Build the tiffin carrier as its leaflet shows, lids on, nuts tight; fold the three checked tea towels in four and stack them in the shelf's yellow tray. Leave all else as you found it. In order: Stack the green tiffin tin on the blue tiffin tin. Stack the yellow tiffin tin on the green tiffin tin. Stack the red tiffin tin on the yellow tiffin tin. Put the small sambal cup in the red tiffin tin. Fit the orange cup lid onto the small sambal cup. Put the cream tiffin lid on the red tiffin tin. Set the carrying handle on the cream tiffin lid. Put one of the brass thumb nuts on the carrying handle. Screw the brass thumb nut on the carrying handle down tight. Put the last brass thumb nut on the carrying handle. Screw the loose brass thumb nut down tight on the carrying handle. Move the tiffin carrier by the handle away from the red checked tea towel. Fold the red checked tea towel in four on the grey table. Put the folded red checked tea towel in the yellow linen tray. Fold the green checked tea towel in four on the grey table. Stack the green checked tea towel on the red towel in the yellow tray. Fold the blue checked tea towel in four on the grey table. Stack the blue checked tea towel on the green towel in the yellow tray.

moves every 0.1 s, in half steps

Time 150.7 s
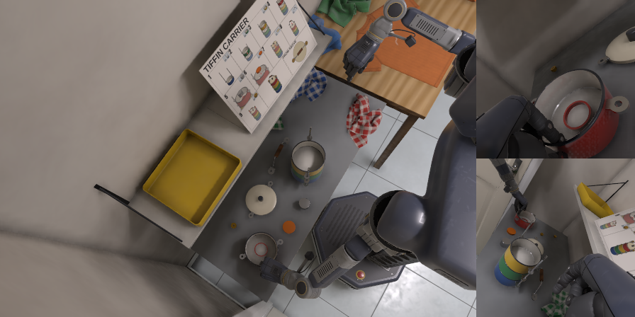C569 R564778424490599491425486435025t515520624i515574625m506544574r490540566l478539560e653750416 L480861271478597512586525456000t513463624i524455624m506457569r490460561l479461555e566780289

Lt506480492i496510495m500500497r500500497l500500498
Lt506483494i497511494m500500497l500500498
Lt508486496i498509496m500500497r500499498l500499498
L500498497500500500500t510485496i502512494r500499498l500499498
Lm500499498
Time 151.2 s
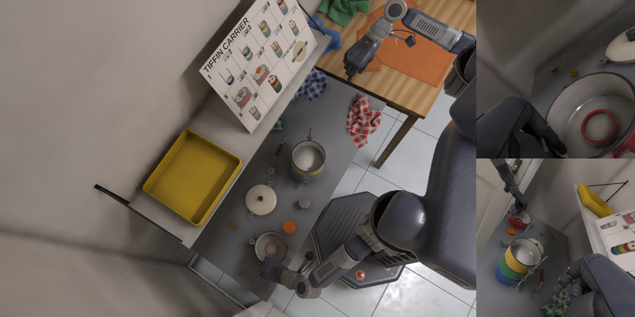C569 R564778424490599491425486435025t515520624i515574625m506544574r490540566l478539560e653750416 L480861271478597512586525455000t505458622i518456623m506457565r490460558l479460552e566780289

hold
Lt511485496i502512494r499499499l500499499
hold
Lm500499499r500498499
hold
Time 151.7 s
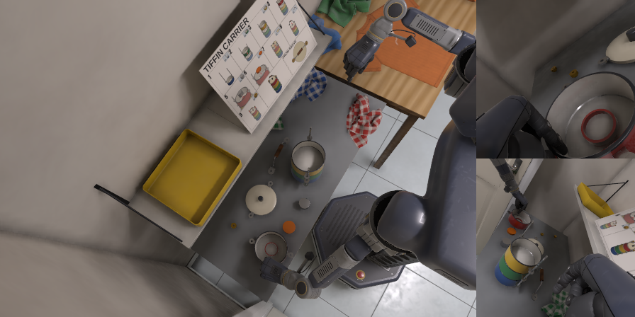C569 R564778424490599491425486435025t515520624i515574625m506544574r490540566l478539560e653750416 L480861271478597512586525455000t505456622i519457623m506455563r490458556l478459551e566780289

Lt512485495i502513493r500498499
hold
hold
hold
hold
L501500499
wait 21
Lt512486496i502511495
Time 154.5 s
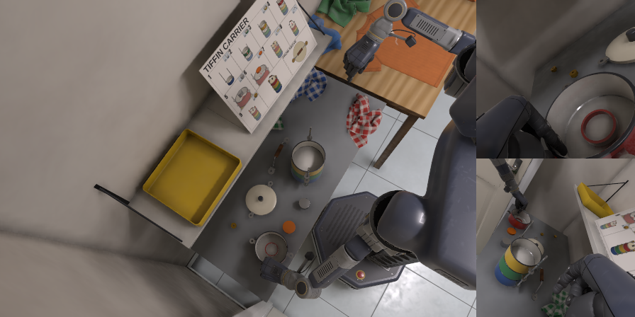C569 R564778424490599491425486435025t515520624i515574625m506544574r490540566l478539560e653750416 L480861271478597512586525455000t504456622i518458622m506455563r490457556l478459551e566780289

Lt511494498i500503498m500501503r500501502l500501501
Lt510508501i498486502m500502507r500502506l501502506
Lt509518502i497473504m500501507r500503507l501502505
Lt509519502i497472503m500500506r500502507l500501504
Lt511517502i497476501m500500505r500501505
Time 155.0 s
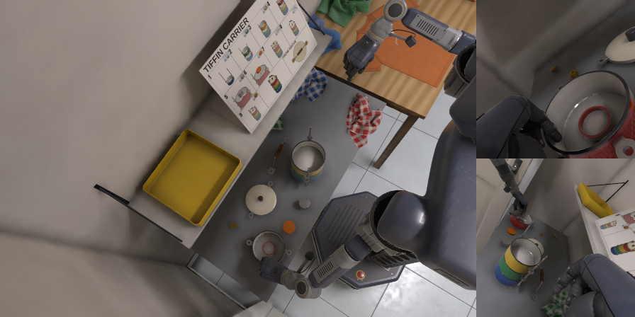C569 R564778424490599491425486435025t515520624i515574625m506544574r490540566l478539560e653750416 L480861271478597511586525455014t512473624i516433626m506456571r490460564l478461556e566780289

Li499488499r500500502l500500502
Lt502502500i499499500m500500502r500500502
Lt499498500i500504501m500500501
Lt498497500l500500502
hold
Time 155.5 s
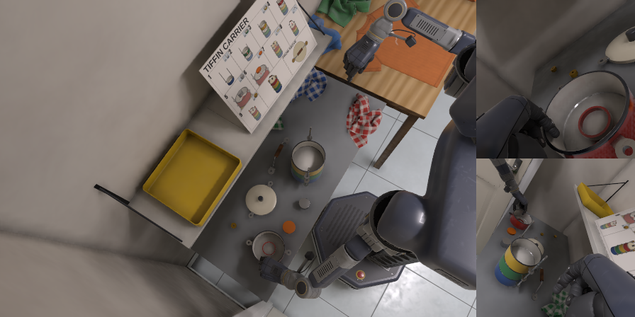C569 R564778424490599491425486435025t515520624i515574625m506544574r490540566l478539560e653750416 L480861271478597511586525455018t515476624i515430626m506457574r490460566l478461559e566780289

hold
hold
L501490499
L501480499l501500500
L500476497
L500474497
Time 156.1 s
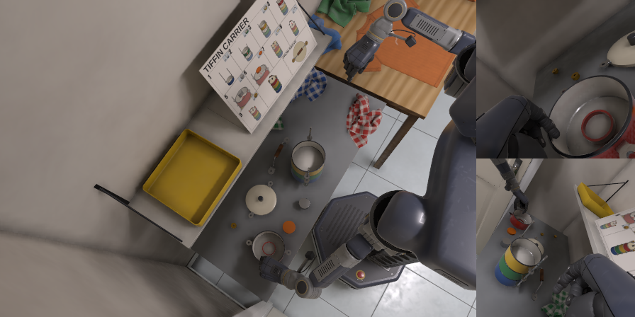C569 R564778424490599491425486435025t515520624i515574625m506544574r490540566l478539560e653750416 L480857271478597511586525455018t515476624i515430626m506457574r490460566l479461559e567779290

L501472499
L501472499i500501499
L500472497
L500474497
L501476499
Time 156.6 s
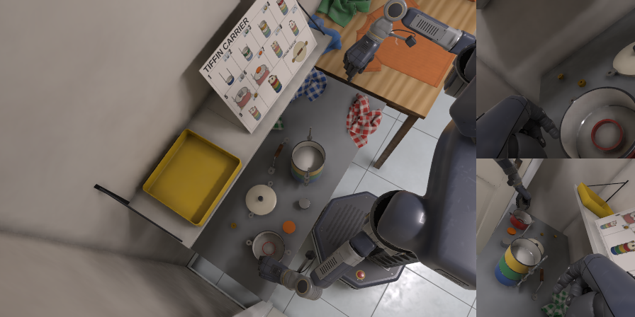C569 R564778424490599491425486435025t515520624i515574625m506544574r490540566l478539560e653750416 L480850271478597511586525455017t515476624i515431625m506457574r490460566l479461559e570779292

L501480499
L501488499
hold
hold
L501500501500496500500
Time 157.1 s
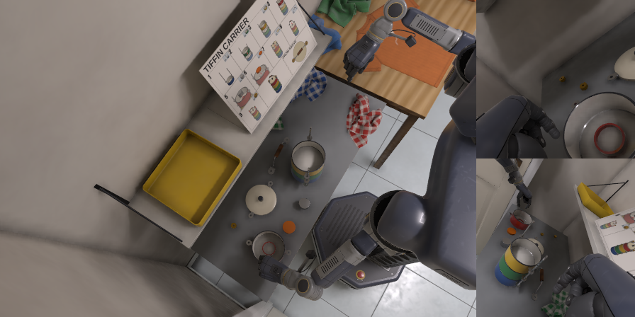C569 R564778424490599491425486435025t515520624i515574625m506544574r490540566l478539560e653750416 L481847271478597511586524455017t515476624i515431625m506457574r490460566l479461559e571778292

L503500506500490500500
L507500510500484500500
R501498499 L508500515501478501500
L508498517501474501500
L509500519500472500500t500499500i500499500e529484536
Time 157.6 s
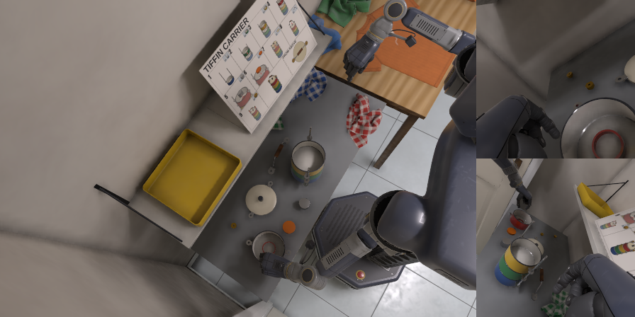C569 R564778424490599491425486435025t515520624i515574625m506544574r490540566l478539560e653750416 L482847275477597508592525471017t515476624i515431625m506457574r490460566l479461559e577776297

L510500520500472500500t500495499i500504500r500500499
L509500519500472500500t500499500i500499500r500499500
L509502519500472500500t500494499i500505499r500500499
L509500519500472500500t500502500i500499500r499500500
L510500520500472500500
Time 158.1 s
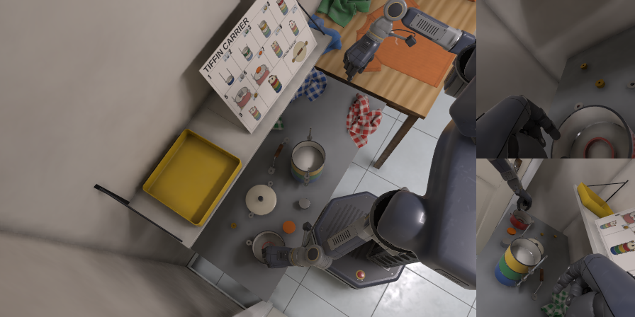C569 R564778425490599491425486435025t515520624i515574625m506544574r490540566l478539560e653750416 L484847280476597502597524496012t515472624i515433625m506457574r490460566l479461559e584771306

L510500520500472500500
L509500519500472500500
L507500520500472500500i500499500r501500500
L507502520500472500500t500495499i500504499r501500499
L509502519500472500500t500501500i499499500r501500500
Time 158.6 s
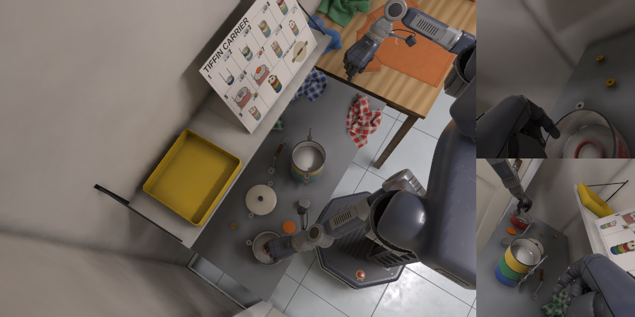C569 R564778425490599491425486435025t515520624i515574625m506544574r490540566l478539560e653750416 L487847286476597495594524523015t515474624i516432625m506457574r490460566l479461559e584765319

L509500519500472500500t500495499i500505499m500500499r500500499
L507500520500472500500t501490498i501510498m500500497r500500497l500500497
L507500520500472500500t501485496i502514496
L509500519500472500500t500505501i499495501m500500502r500500501l500500501
L508500517500472500500m500500502l500500502e492484521
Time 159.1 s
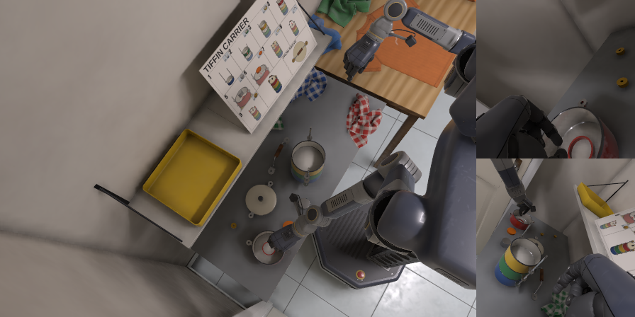C569 R564778425490599491425486435025t515520624i515574625m506544574r490540566l478539560e653750416 L489847292478597488585524547000t516463621i517442622m506457572r491460563l479461557e581758329

L509502519500472500500m500500502e495490512
L509500519500472500500m500500501l500500501e497494508
L508500517500472500500e497500503
L506506516500476500500e496506496
L506510513500480500500t500499500e495512488
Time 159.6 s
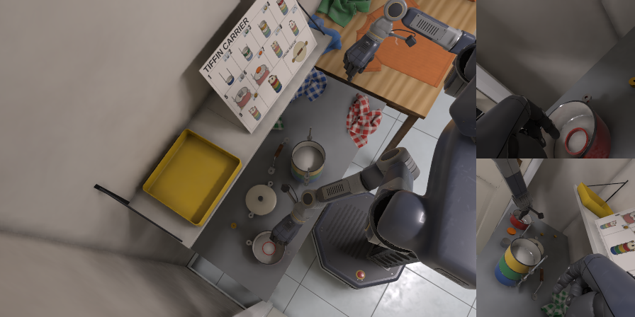C569 R564778425490599491425486435025t515520624i515574625m506544574r490540566l478539560e653750416 L491848297482597483570525567016t515475624i515431625m506457574r490460566l479461560e580757331

L504518507500486500500t501494499i501504499m500500499l500500499e498522477
L501528501t500499500i500501500m500499500l501500500e499528469
L500530497t500496500i500504500m500500499e499528469
L500526497t500492498i501508498m500500497r500500498l500500498e496522471
L500526497t500499500i500501500m500500501r499500500l499500500e493520474
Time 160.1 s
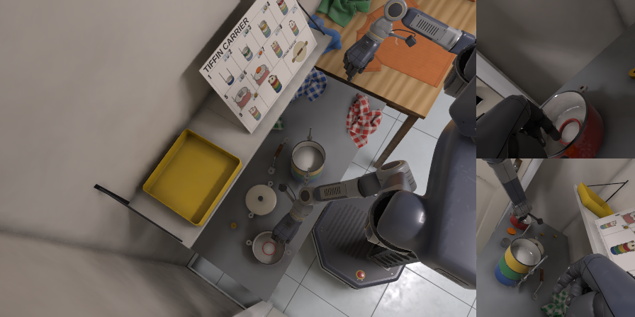C569 R564778424490599491425486435025t515520624i515574625m506544574r490540566l478539560e653750416 L492854298483597482566525571011t515471624i515434625m506457574r490460566l479461559e580763323

L500526500t500504501i500497501l500500501e493520474
L500526497m500500502e494520476
L500522497r500500501e494516478
L500512497e496508487
Le499502496
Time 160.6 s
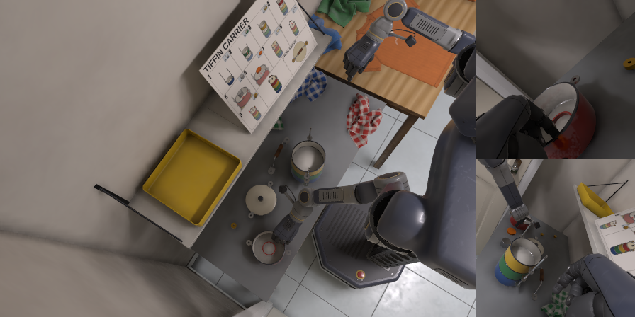C569 R564778425490599491425486435025t515520624i515574625m506544574r490540566l478539560e653750416 L492861298483597482566525571014t515474624i516433626m506457574r490460566l479461560e578768317

hold
hold
Lt500494500i500505500
hold
Lt500494500i500506500
Lt500495500i500506500
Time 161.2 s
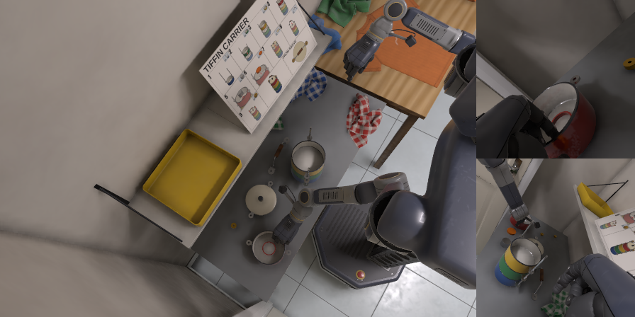C569 R564778425490599491425486435025t515520624i515574625m506544574r490540566l478539560e653750416 L492861298483597482566525571006t515468625i516438626m506457574r490460566l479461560e578768317

Lt499495500i500506500
Lt500495500i501506500
Lt500495500i501506500
Lt500495500i501506500
Lt500499499i500503499
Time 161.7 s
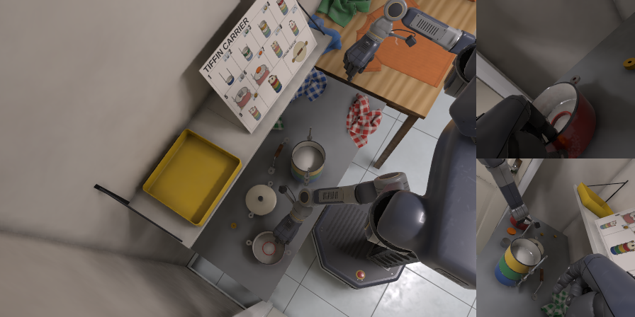C569 R564778425490599491425486435025t515520624i515574625m506544574r490540566l478539560e653750416 L492861298483597482566525571000t515462625i516445626m506457574r490460566l479461560e578768317

Lt501494498i501507497m500500499r500499499l500500499
Lt501487495i502513494m500500497r500500497l500500497
Lt502480492i503514493l501500497
Lm500500497r500500497
Lt502481493i502516493m500500497r500500497l501499497
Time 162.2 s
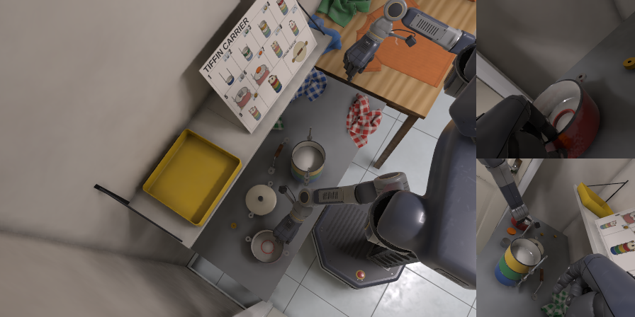C569 R564778425490599491425486435025t515520624i515574625m506544574r490540566l478539560e653750416 L492861298483597482566524571000t515460624i518447625m506457571r490460563l479461557e578768317

Lt502483494i502518493m500500497
Lm500500497r500500497
Li495518492m500500497r500499497l500500498
Lt508484494i502517493m500500497l500500498
hold
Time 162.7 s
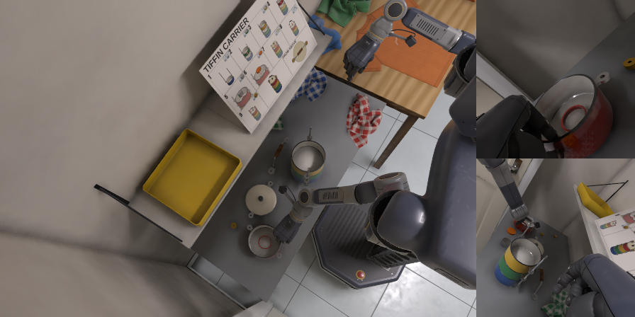C569 R564778425490599491425486435025t515520624i515574625m506544574r490540566l478539560e653750416 L492861298483597482566525571000t511460623i517449625m507457566r490459559l479460554e578768317

Lt509483494i502516493m500500497r500499498l500499498
hold
hold
Lt507484494i498517492m500499499r500499499l500499499
hold
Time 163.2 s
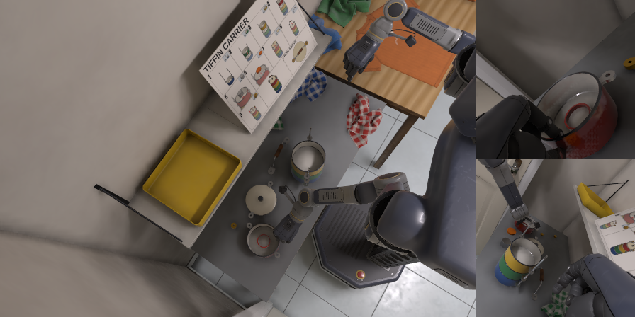C569 R564778425490599491425486435025t515520624i515574625m506544574r490540566l478539560e653750416 L492861298483597482566525571000t514459624i521449626m507456563r490458557l478459552e578768317

hold
Lt512482494i503514494m500499500r499499499
hold
hold
Lt511484493i500517492
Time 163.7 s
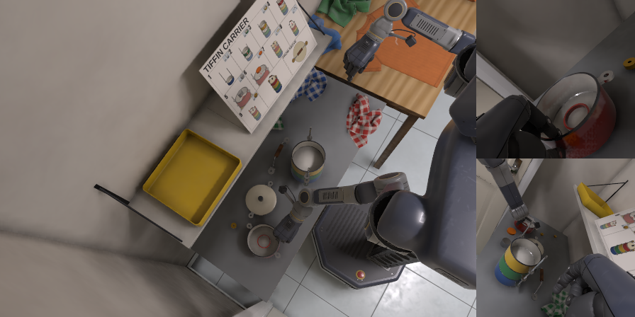C569 R564778425490599491425486435025t515520624i515574625m506544574r490540566l478539560e653750416 L492861298483597482566525571000t514458624i521448626m507455563r490457556l478458551e578768317

hold
hold
hold
hold
hold
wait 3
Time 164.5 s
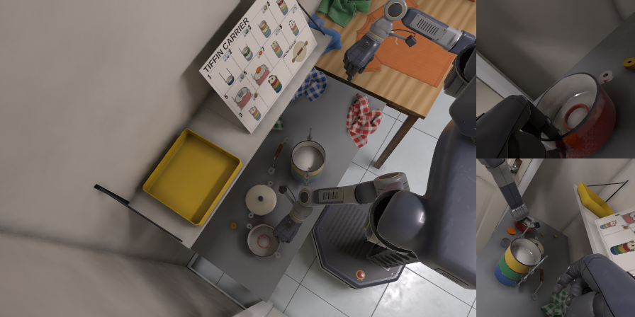C569 R564778425490599491425486435025t515520624i515574625m506544574r490540566l478539560e653750416 L492861298483597482566525571000t514459624i520449626m507455563r490457556l478458551e578768317

hold
hold
hold
hold
hold
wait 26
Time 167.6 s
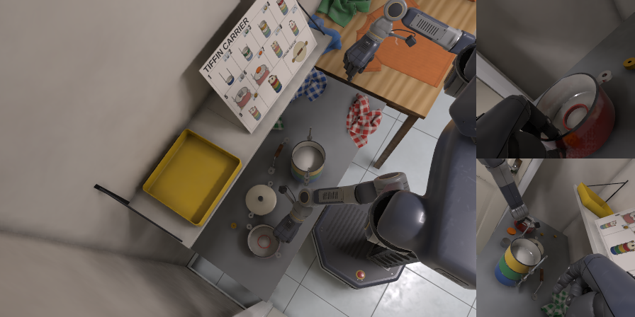C569 R564778425490599491425486435025t515520624i515574625m506544574r490540566l478539560e653750416 L492861298483597482566525571000t514459624i520448626m507455563r490457556l478458551e578768317

L502492496500502500500
L503486495501504501500e516500491
L503484495501506501500
L502482493500508503500
L500486492499510501500
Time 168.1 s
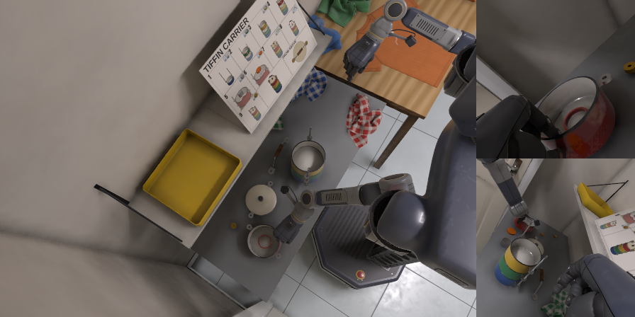C569 R564778425490599491425486435025t515520624i515574625m506544574r490540566l478539560e653750416 L492858298482597483568525569000t514459624i520448626m507455563r490457556l478458551e582767316

L499490493499512501500
L499494490501514501500
L501498489501516501500
L499498487500516503500
L498498486499518501500
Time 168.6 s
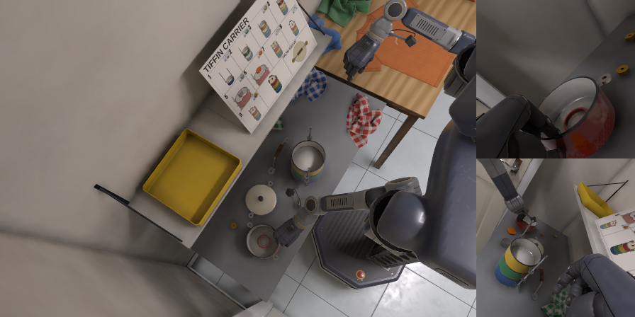C569 R564778425490599491425486435025t515520624i515574625m506544574r490540566l478539560e653750416 L491856296479597486577526558000t514459624i520448626m507455563r490457556l478458551e586767313

L498496486500518500500
L498498486500518500500
L496498487500518503500
L498498486500518503500
L499496487501518501500
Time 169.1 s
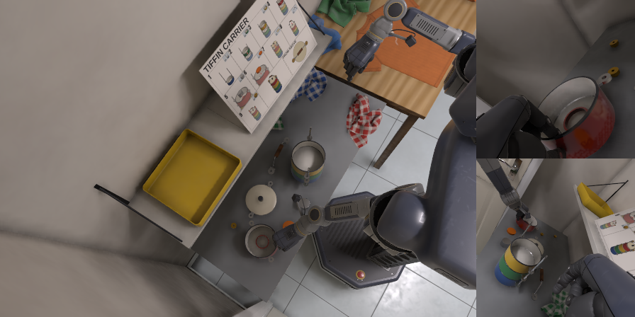C569 R564778425490599491425486435025t515520624i515574625m506544574r490540566l478539560e653750416 L490856293476597489586526544000t514459624i520448626m507455563r490457556l478458551e589768308

L499496487500520500500
L499498487500520500500
L498498486501518501500
L498498486501518501500
L496498487500518500500
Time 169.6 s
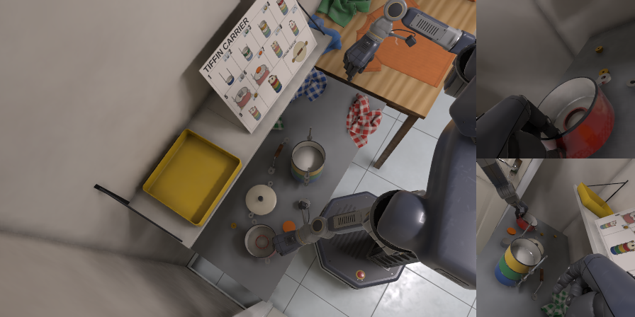C569 R564778425490599491425486435025t515520624i515574625m506544574r490540566l478539560e653750416 L490856290475597494593526527000t514459624i520448626m507455563r490457556l478458551e591769303

L496498487500518500500
L498496486501518501500
L499496487501518501500
L499498487500518500500
L499498487500516500500
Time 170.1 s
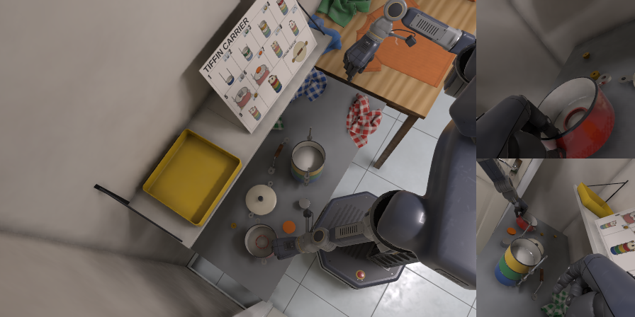C569 R564778424490599491425486435025t515520624i515574625m506544574r490540566l478539560e653750416 L489856287475597499596525511000t514459624i520448626m507455563r490457556l478458551e592771294

L498498489500516503500
L499498490501514501500
L498498491500510500500
L498496491500508500500
L499496496501506501500
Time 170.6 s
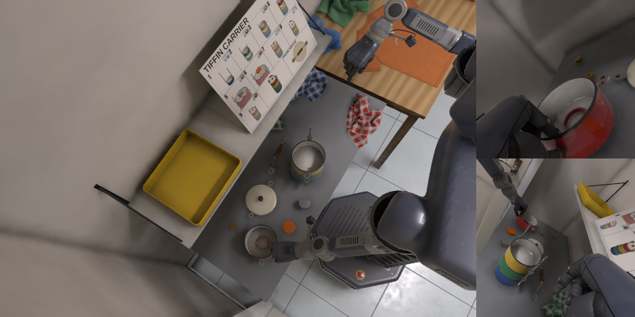C569 R564778424490599491425486435025t515520624i515574625m506544574r490540566l478539560e653750416 L489856285474597501597526500000t514459624i520448626m507455563r490457556l478458551e592772282

L501498499501504501500
hold
hold
L500496497
hold
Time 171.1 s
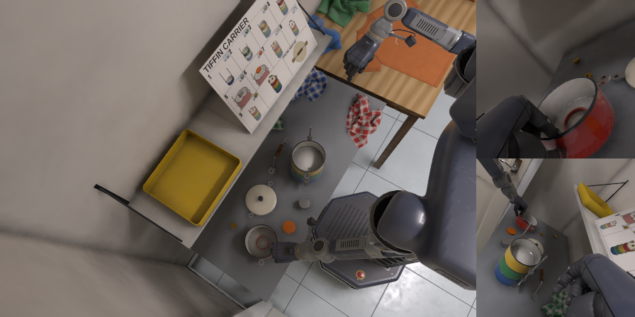C569 R564778424490599491425486435025t515520624i515574625m506544574r490540566l478539560e653750416 L489856284474597502597526498000t514459624i520448626m507455563r490457556l478458551e592772279

hold
hold
hold
hold
hold
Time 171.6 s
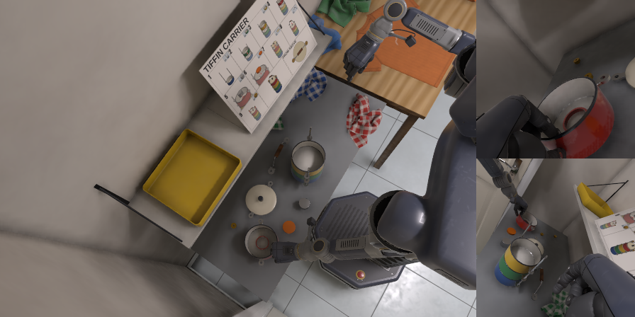C569 R564778424490599491425486435025t515520624i515574625m506544574r490540566l478539560e653750416 L489856284474597502597526498000t514459624i520448626m507455563r490457556l478458551e592772279

hold
hold
hold
hold
hold
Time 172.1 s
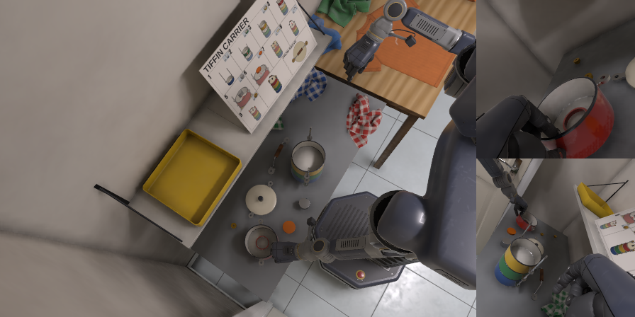C569 R564778424490599491425486435025t515520624i515574625m506544574r490540566l478539560e653750416 L489856284474597502597526498000t514459624i520448626m507455563r490457556l478458551e592772279

hold
hold
hold
hold
hold
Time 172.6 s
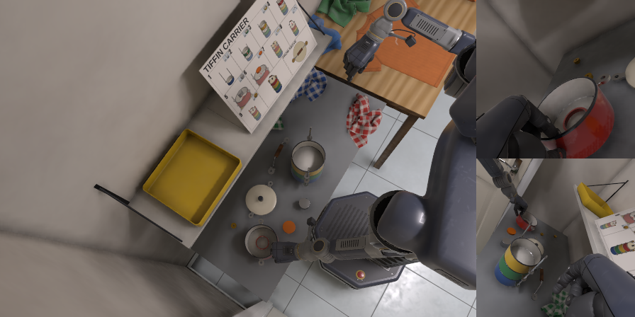C569 R564778424490599491425486435025t515520624i515574625m506544574r490540566l478539560e653750416 L489856284474597502597526498000t514459624i520448626m507455563r490457556l478458551e592772279

hold
hold
hold
hold
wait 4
Le499500499
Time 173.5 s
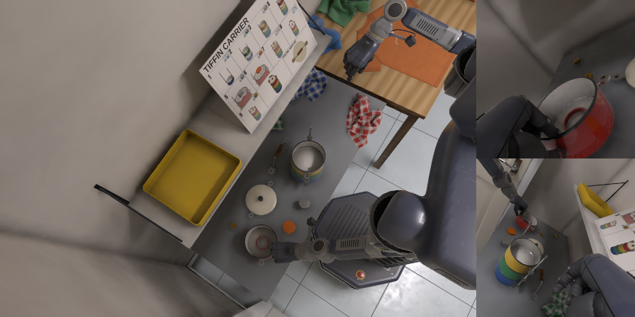C569 R564778424490599491425486435025t515520624i515574625m506544574r490540566l478539560e653750416 L489856284474597502597526498000t514459624i520448626m507455563r490457556l478458551e592772279

Le500500494
Le500500492
Le500500492
Le500500492
Le500500492
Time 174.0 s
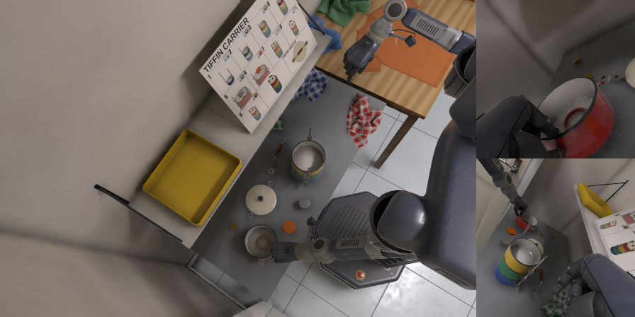C569 R564778424490599491425486435025t515520624i515574625m506544574r490540566l478539560e653750416 L489856284474597502597526498000t514459624i520448626m507455563r490457556l478458551e592772278

Le499500493
Le500500494
Le500500494
Le500500494
hold
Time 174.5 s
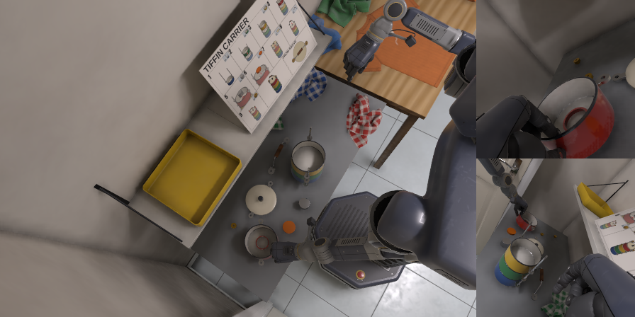C569 R564778424490599491425486435025t515520624i515574625m506544574r490540566l478539560e653750416 L489856284474597502597526498000t514459624i520448626m507455563r490457556l478458551e592772277

Le500500494
Le500500494
Le500500494
L500494500e502500493
L500486503500502503500e506498492
